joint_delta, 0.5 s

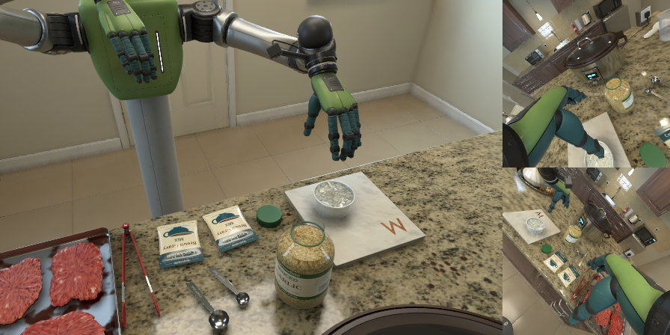R joints 119 28 -81 108 89 -85 63, 462 0 375, 0 0 -100, 93 36 0, 96, tips 15 -12 123, 21 106 124, 4 106 125, -13 107 122, -28 104 102. L joints 75 46 -46 80 55 -80 32, 697 337 262, 12 -10 -99, -99 -13 -11, 96, tips 15 12 123, 21 -106 124, 4 -106 125, -13 -107 122, -28 -104 102. Camera 1279 10 693, -76 23 -61, 29 96 0

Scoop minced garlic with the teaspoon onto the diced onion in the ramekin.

R500500500500500500500500 L555449437473469514485500
